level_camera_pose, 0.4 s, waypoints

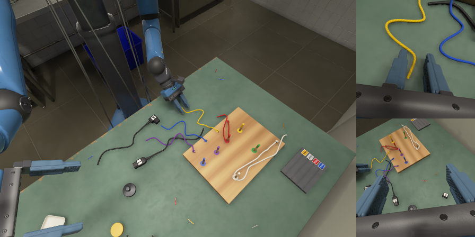R -193 346 50, 78 58 23, 29 0 -96, 94. L 5 735 487, 50 72 -47, -69 0 -73, 29. Base. Camera 762, -2 86 50, 100 3 0
R452587263578558523529500404094 L501684372550572453431500427029 B500500500

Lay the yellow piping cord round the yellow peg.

R452586263 L502686371550572453431500427029
